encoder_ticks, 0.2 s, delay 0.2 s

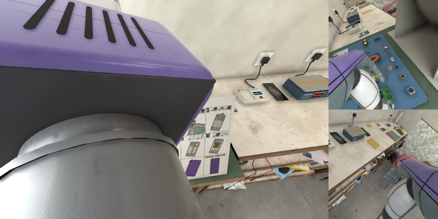R joints 123 25 -68 125 -97 111 -84, 355 -11 1265, 0 0 -100, 100 0 0, 96, tips 15 -12 123, 21 106 124, 4 106 125, -13 107 122. L joints -3 112 -91 101 61 62 23, 60 489 920, -4 -26 -97, -98 21 -2, 26, tips 15 -19 124, 15 -75 125, 6 -43 74, -10 -40 66. Torso joints 507. Base. Head 70 50. Camera 66 72 1398, 22 61 -76, 94 -34 0
3444,2330,1272,3472,942,3306,1090,96,15,-12,123,21,106,124,4,106,125,-13,107,122,2015,3319,1011,3196,2737,2756,2314,26,15,-19,124,15,-75,125,6,-43,74,-10,-40,66,507,0,0,2048,2847,2613

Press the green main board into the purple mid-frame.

3443,2330,1272,3471,942,3306,1089,96,15,-12,123,21,106,124,4,106,125,-13,107,122,2017,3286,1048,3154,2730,2719,2341,26,15,-19,124,15,-75,125,6,-43,74,-10,-40,66,507,0,0,2048,2847,2613
